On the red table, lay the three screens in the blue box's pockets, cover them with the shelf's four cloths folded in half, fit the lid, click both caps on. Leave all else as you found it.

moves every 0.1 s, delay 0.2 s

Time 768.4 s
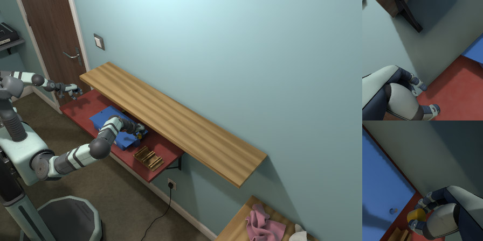C543 R443804539503600504566494575015t513527604i520554605m505554605r492536547e417735453 L339793611524596512437525427018t513482604i513439605m505464562r492466556e245736583

R490500505
R493500503499500501500i498487496
R496499501
hold
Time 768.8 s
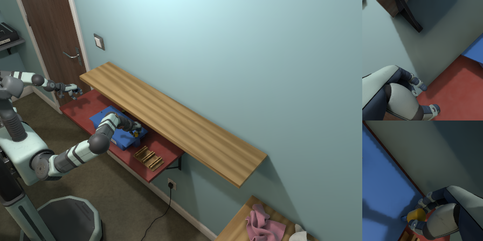C543 R438805542502600502566497575015t513527604i520554605m505554605r492536547e416733457 L339793611524596512437525427018t513482604i513439605m505464562r492466556e245736583

R499499500
hold
hold
hold
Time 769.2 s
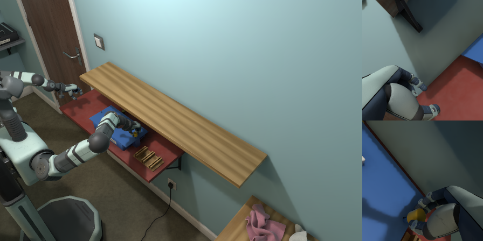C543 R437805543501600501566498575015t513527604i520554605m505554605r492536547e415733458 L339793611524596512437525427018t513482604i513439605m505464562r492466556e245736582

hold
hold
R501500498
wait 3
R499499499501500499500
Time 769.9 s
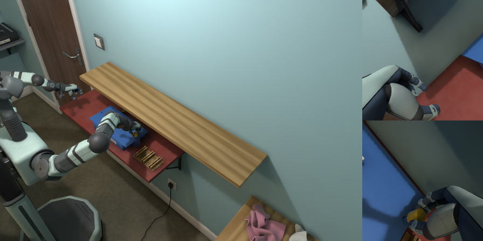C543 R437805542501600502566498575015t513527604i520554605m505554605r492536547e415733458 L339793611524596512437525427018t513482604i513439605m505464562r492466556e245736582

R498500499502500499500
R498501499503500499500
R498502500504500499500
R499503499503500499500
R499503499
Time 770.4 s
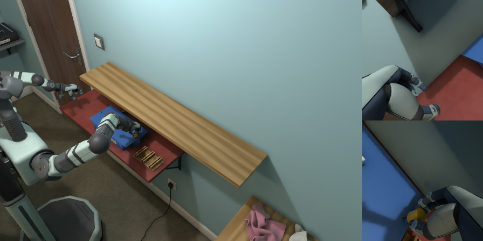C543 R437805543502600504566495575015t513527604i520554605m505554605r492536547e416733457 L339793611524596512437525427018t513482604i513439605m505464562r492466556e245736582

R499503499
R499502499
R500502499
R500502499
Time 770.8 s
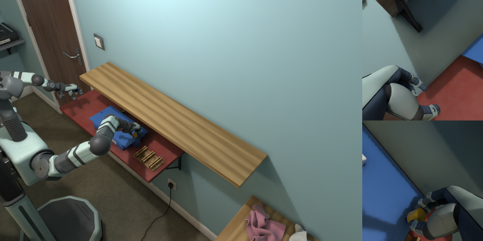C543 R437806543503600507566493575015t513527604i520554605m505554605r492536547e417734457 L339793611524596512437525427018t513482604i513439605m505464562r492466556e245736582

R500502499t502521492i497487495
R499502499
R499503499
R499503499
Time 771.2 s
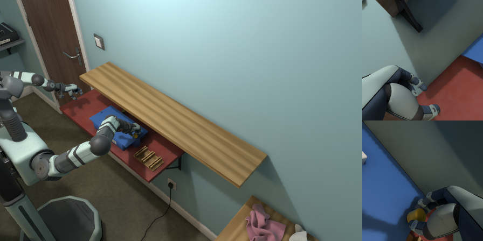C543 R437808543503600507566493575015t513526604i520554605m505554605r492536547e417735457 L339793611524596512437525427018t513482604i513439605m505464562r492466556e245736582

R499502499
R499502499
R499502499
R499502499
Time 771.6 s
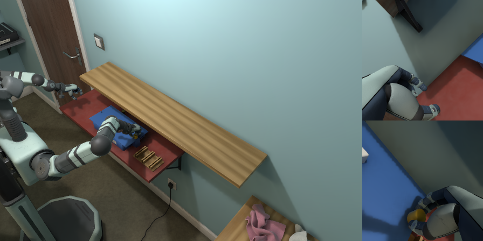C543 R437809543503600507566493575015t513526604i519554605m505554605r492536547e417735457 L339793611524596512437525427018t513482604i513439605m505464562r492466556e245736582

hold
R499501499
R499501499t503525490i498486495m500486494
R499502499t503528488i498484494m500485493
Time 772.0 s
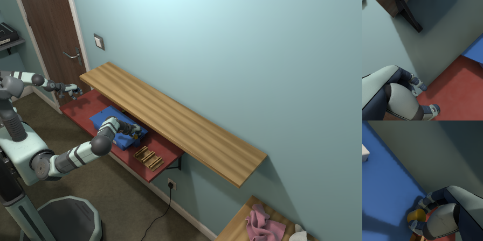C543 R437810543503600507566493575015t513526604i519554605m505554605r492536547e417736457 L339793611524596512437525427018t513482604i513439605m505464562r492466556e245736582

Rt504531486i498483493m499483492
Rm499483492
R500499499i497483493
Rm501483492
hold
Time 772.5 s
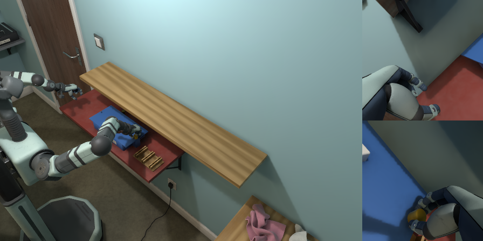C543 R437810543503600507566493575014t513527604i520553605m504554605r492536547e417736457 L339793611524596512437525427018t513482604i513439605m505464562r492466556e245736583

hold
R499500499
hold
Rt503530486i498484493m498485493
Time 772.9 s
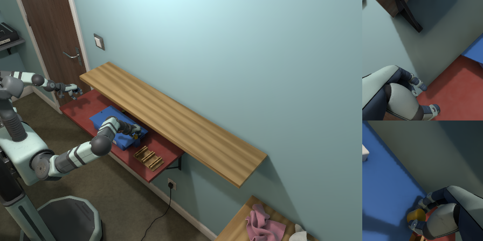C543 R437810543503600507566493575015t513526605i519554605m506554605r492536547e417736457 L339793611524596512437525427018t513482604i513439605m505464562r492466556e245736583

R499501499t503531485i498483493m498484492
R499502499
Rt503528488i497485494m500484493
R500502499t504530486i497483493m500483492
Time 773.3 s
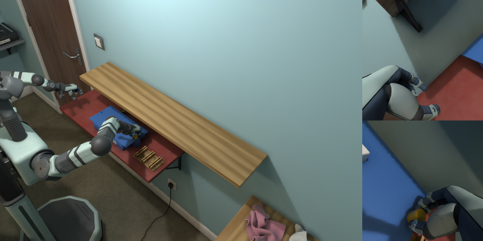C543 R437810543503600507566493575014t513527604i520553605m504554605r492536547e417736457 L339793611524596512437525427018t513482604i513439605m505464562r492466556e245736582

R500503499
hold
R500504499m501483491
hold
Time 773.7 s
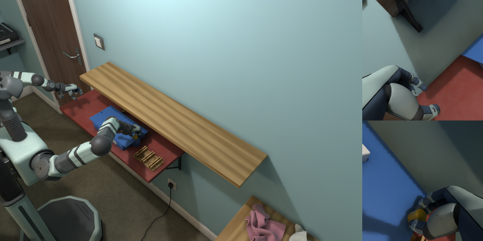C543 R437810543503600507566493575014t513527604i519553605m503553605r492536547e417736457 L339793611524596512437525427018t513482604i513439605m505464562r492466556e245736583

R500505499
hold
R500505499
R500505499t502530486m503484492
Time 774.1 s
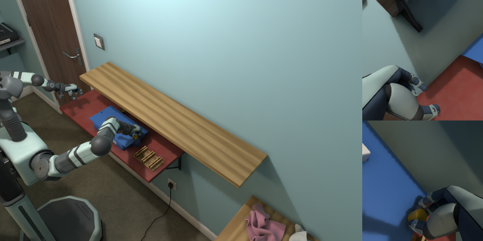C543 R437810543503600507566492575013t513527604i519553605m501552604r492536547e417736457 L339793611524596512437525427018t513482604i513439605m505464562r492466556e245736583

R500506499
hold
R499507499
Rt500530486m501485493
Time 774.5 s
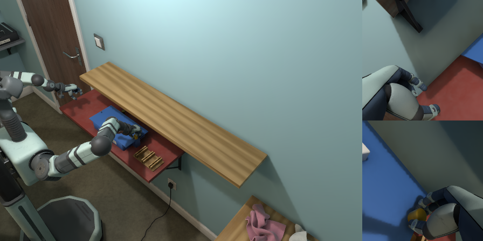C543 R437811543504600507566492575014t514527604i520553605m503552604r492536547e418736457 L339793611524596512437525427018t513482604i513439605m505464562r492466556e245736583

R499508499
hold
hold
R499507499
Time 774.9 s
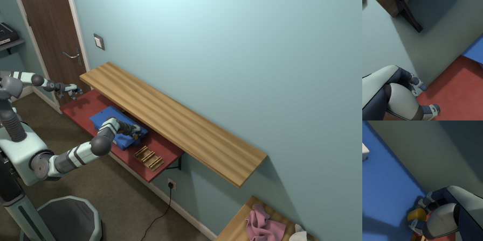C543 R437811543504600507566492575014t514527604i520553605m504553605r492536547e418736458 L339793611524596512437525427018t513482604i513439605m505464562r492466556e245736583

R499505499
R499503499
R499502499
R499501500
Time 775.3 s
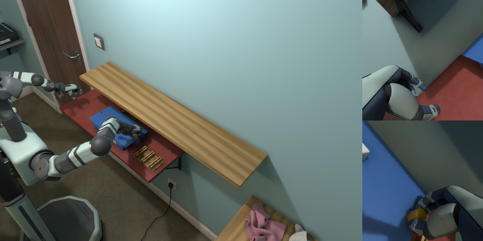C543 R437810543504600507566492575014t513527604i520553605m504553605r492536547e417736458 L339793611524596512437525427018t513482604i513439605m505464562r492466556e245736583

R499500500
hold
R499499499
hold
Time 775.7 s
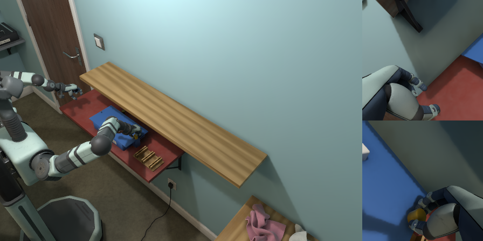C543 R437810543503600506566493575014t513527604i520553605m504553605r492536547e417736458 L339793611524596512437525427018t513482604i513439605m505464562r492466556e245736583

hold
hold
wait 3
R499498500t501527488i497483493
Rt500521492i497486495m501488494
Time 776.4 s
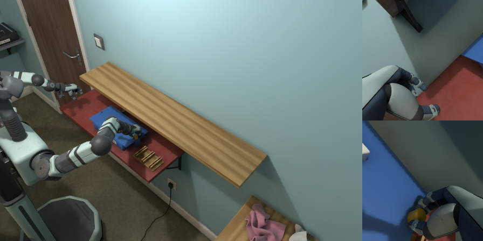C543 R437810543503600506566493575014t512527604i520554605m504554605r492536547e417736457 L339793611524596512437525427018t513482604i513439605m505464562r492466556e245736582

R499497499
R499497499i498487495
Rt501525490i498485494m500486494
Rt501528488i498484493m500485493
Rt502531485i498482492m499484492
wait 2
R500498499t501516495i498491497m501491497
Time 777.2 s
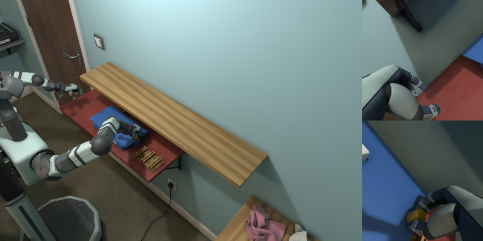C543 R437810543503600506566493575015t512526604i519553605m505554605r492536547e417736457 L339793611524596512437525427018t513482604i513439605m505464562r492466556e245736582

R500499499t500499500i499500500m501500500
Ri500501500
Rt500499500m501501500
Ri500501500
R499499499t500499500m501501500
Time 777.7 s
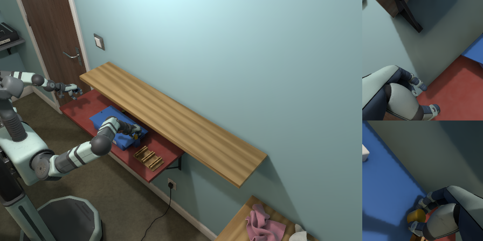C543 R437810543503600507566493575019t512524605i520555605m505555606r492536547e417736457 L339793611524596512437525427018t513482604i513439605m505464562r492466556e245736582

R499498499t500496500i499505500m500505500
Rt500490499i500510500m500509499r500499504
Rt500488500i500512500m500512499r500498505
Rt500490500i500511500r500498506
Ri500505500r500499505
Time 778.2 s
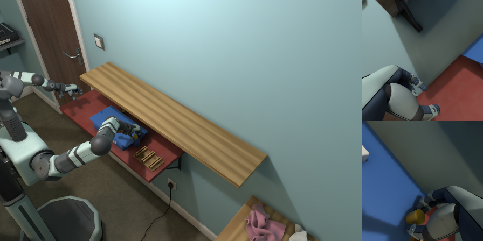C543 R437810543503600507566493575032t512518604i520562605m505562606r492535549e417735457 L339793611524596512437525427018t513482604i513439605m505464562r492466556e245736582

Ri500501500m500501500
hold
hold
R499498499
R500497499500500499500
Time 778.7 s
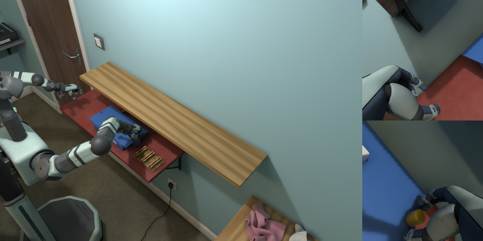C543 R437810543503600507566493575046t512510605i520569605m505569605r492534555e417735457 L339793611524596512437525427018t513482604i513439605m505464562r492466556e245736582

R500495499
R499492498501500499500
R499490498501500499500
R500488496500500498500
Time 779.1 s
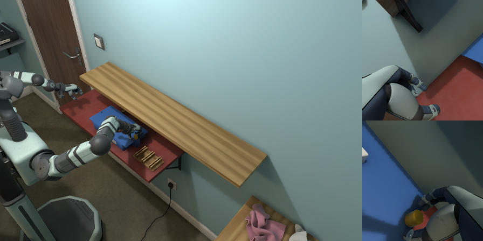C543 R437808543504600507565492575046t512510605i520569605m505568605r492534555e417735457 L339793611524596512437525427018t513482604i513439605m505464562r492466556e245736582

R499488494500500498500
R498490490501500498500
R498491485502500498500
R497493479503500498500
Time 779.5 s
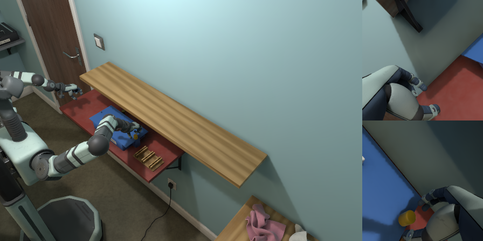C543 R437803541507599508565490575046t512510605i520569605m505568605r492534555e416733455 L339793611524596512437525427018t513482604i513439605m505464562r492466556e245736582

R496494476503500498500
R496495473503500498500
R496496472503500498500
R497497472502500497500
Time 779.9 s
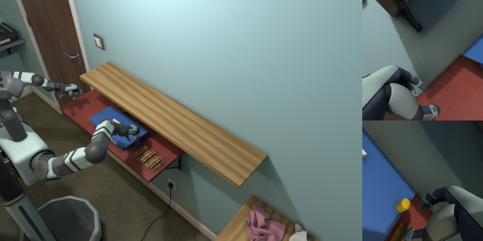C543 R436800532510599512565484575046t512510605i520569605m505568605r492534555e415733445 L339793611524596512437525427018t513482604i513439605m505464562r492466556e245736582

R499498471502500497500
R500499470503500498500e500526464
R502501469503500498500e499532463
R503502469503500498500e498541463
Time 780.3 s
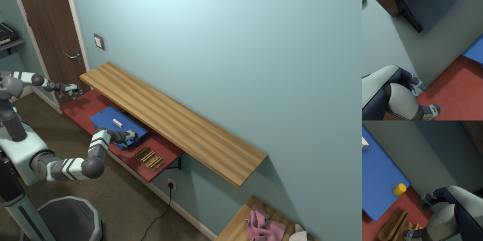C543 R435799520514598516564479574046t512510605i520569605m505568605r492534555e415738430 L339793611524596512437525427018t513482604i513439605m505464562r492466556e245736583

R503503470502499498500e497548467
R504503472502500497500e495550472
R504503474502500498500
R502502479501500499500
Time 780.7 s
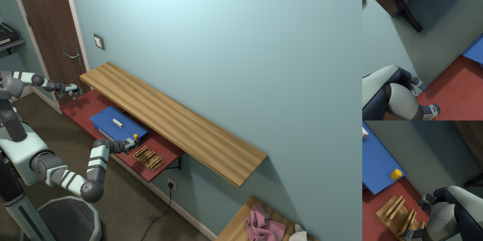C543 R437800507517596520563473573046t512510605i520569605m505568605r492534555e414757413 L339793611524596512437525427018t513482604i513439605m505464562r492466556e245736583

R501501486501500499500
R500500492
hold
R500499499
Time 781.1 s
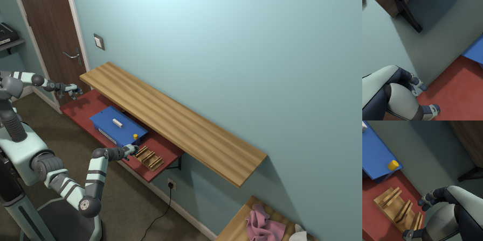C543 R438802499519596522562470572046t512510605i520569605m505568605r492534555e411772405 L339793611524596512437525427018t513482604i513439605m505464562r492466556e245736583

hold
hold
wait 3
R498500500
hold
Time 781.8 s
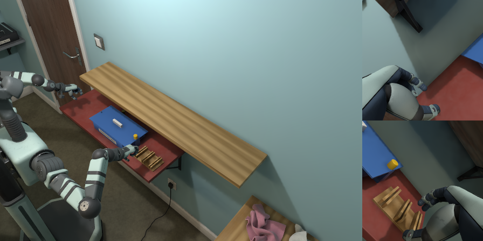C543 R439801499519596522563471572046t512510605i520569605m505568605r492534555e410773405 L339793611524596512437525427018t513482604i513439605m505464562r492466556e245736583

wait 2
Li500498501m500500501
Lt499506501i501492501m499500509
Lt499516501i503482501m498487529
Lt500524500i505479500m499468540
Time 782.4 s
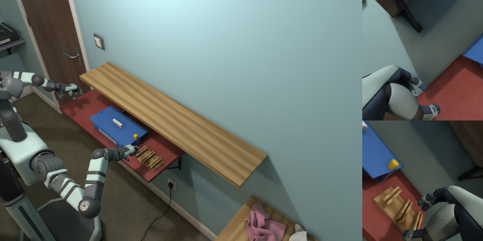C543 R438802499519596522562471572046t512510605i520569605m505568605r492534555e410773405 L339793611524596512437525427019t513483604i513438606m505464563r492466556e245736583

Lt500522498i505482499m500451532
Li504489498m501462514
Lt500506498i503494498m501477501
Lm501489499
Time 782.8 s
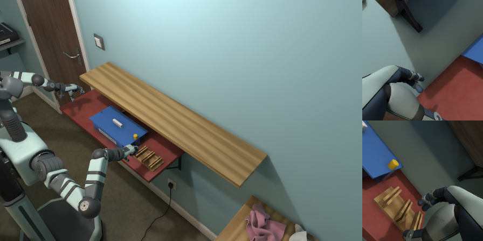C543 R438802499519596522562471572046t512510605i520569605m505568605r492534555e410773405 L339793611524596512437525427073t512507604i518415605m504427606r492466556e245736583

hold
hold
hold
Lt500498501i500499500m500501500
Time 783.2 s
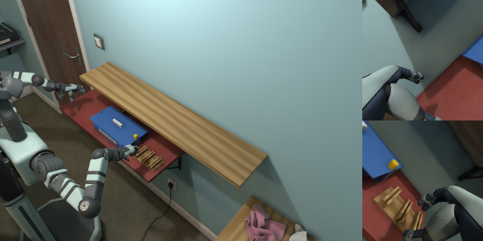C543 R438802499519596522563471572046t512510605i520569605m505568605r492534555e410773405 L339793611524596512437525427081t512510603i520413605m505411605r492466556e245736583

Lt500491501i500503500m500505500
L499500500500501500500t500488501i500506500m500508500e499506504
L500501501501503500500t500487500i500509500m500510500e498511506
R499499500 L501503502502504500500t500488500i500510500m500511500e497511505
L502505504503507500500t500494500i500510500m500511500
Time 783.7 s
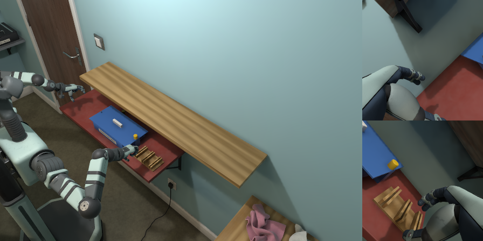C543 R439802499519596522563471572046t512510605i520569605m505568605r492534555e410773405 L339793611524596512436525428071t512501604i520418605m505417605r492466556e245737583

L503506505504509499500t500494500i500510500m500511500
L503508505504510499500t500495500i500504500m500505500
L504508505504511500500i500504500m500505500
L504508506504512500500t501492500i500503500r500500499
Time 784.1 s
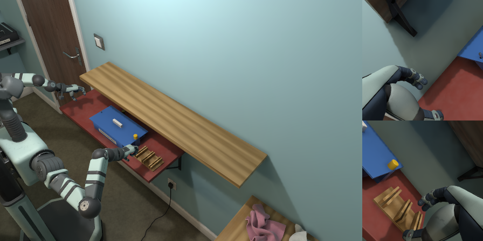C543 R439802499519596522563471572046t512510605i520569605m505568605r492534555e410773405 L341796613526596514428528437048t512491604i520431605m505430605r492466556e243743585

L504509506504512500500t501500500i500501500m500501500
L504509506504512500500t500497500i500502500m500502500
L505508505504512499500t500502500i500500499m500501500
L505509505504512499500i500500499r500500501
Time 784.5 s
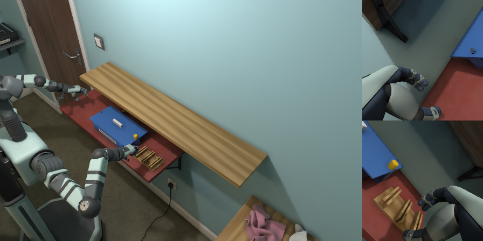C543 R438801499519596522562471572046t512510605i520569605m505568605r492534555e410773405 L343800616528595514418531452041t513486604i520433605m505433605r492466555e241749587

L506509506504512499500i500499500m500499500
L509509507504512499500t500501500
L511508507504512499500
L513509508504512499500
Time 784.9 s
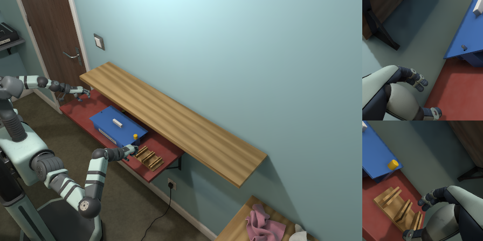C543 R438801499519596522562471572046t512510605i520569605m505568605r492534555e410773405 L346804619532594515411535470042t513488604i520433605m505433605r492466556e241752588

L515509508503512499500
L516509508503512499500
L516509508503512499500
L516509508503512498500
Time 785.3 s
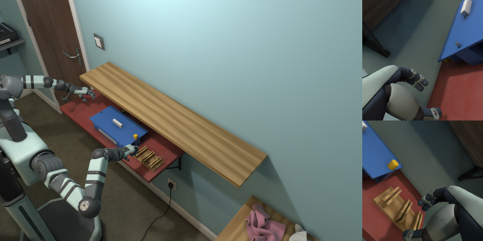C543 R438802499519596522563471572046t512510605i520569605m505568605r492534555e410773405 L353808623535593513407536489042t513488604i520433605m505433605r492466556e248752591

L516509509502512498500
L515509509502512499500
L516509508503512499500
L516508508503512498500
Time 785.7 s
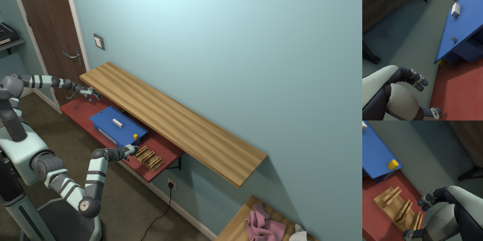C543 R438802499519596522562471572046t512510605i520569605m505568605r492534555e410773405 L360812627539592510408538508042t513488604i520433605m505433605r492466556e259752595

L516508507503511499500
L517508505502511499500
L518507502502511499500
L519505499501511499500
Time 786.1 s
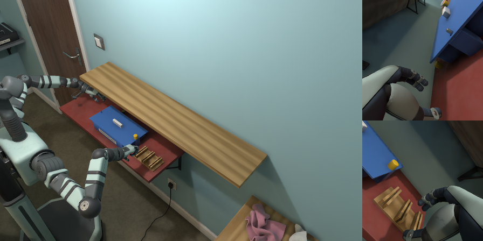C543 R438802499519596522562471572046t512510605i520569605m505568605r492534555e410773405 L368816630541591506411539526042t513488604i520433605m505433605r492466556e271755598

L520504497501511499500
L520504497501511500500
L519503497500510500500
L519503496500509499500
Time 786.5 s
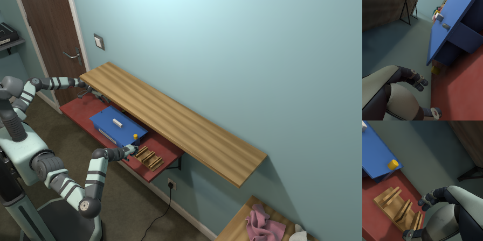C543 R439802499519596522563471572046t512510605i520569605m505568605r492534555e410773405 L376819630543590500418539541042t513488604i520433605m505433605r492466556e283761599

L517503496500508499500
L513502497500507500500
L508502498500505500500
L504501498501503500500
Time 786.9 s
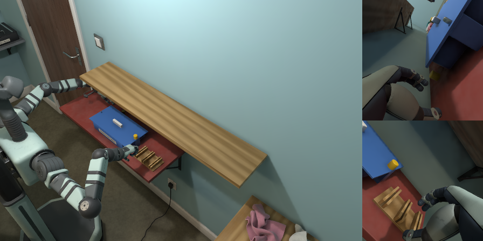C543 R439802499519596522563471572046t512510605i520569605m505568605r492534555e410773405 L385820629543590494424539552042t513488604i520433605m505433605r492466556e296769598

hold
L499499499
hold
hold
hold
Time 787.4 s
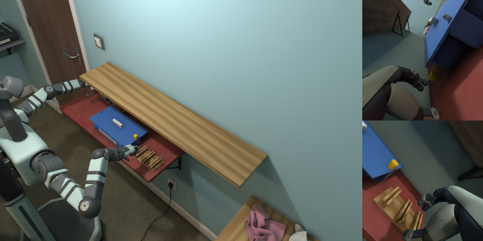C543 R439802499519596522563471572046t512510605i520569605m505568605r492534555e410773405 L387821628542590493426539555042t513488604i520433605m505433605r492466556e302773596

L500500498
L502500497
L504499496
L507499494
L510500492500501501500
L511500491
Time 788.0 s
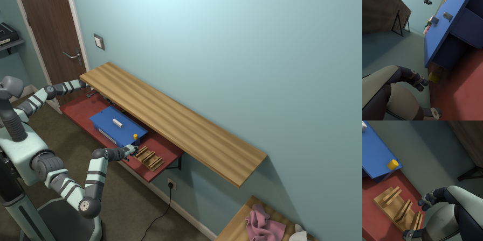C543 R439802499519596522563471572046t512510605i520569605m505568605r492534555e410773405 L388821628542590493426539555042t513488604i520433605m505433605r492466556e302773596

L511500491500500501500
L511500490500500501500
L511500490501500502500
L510500491501500502500
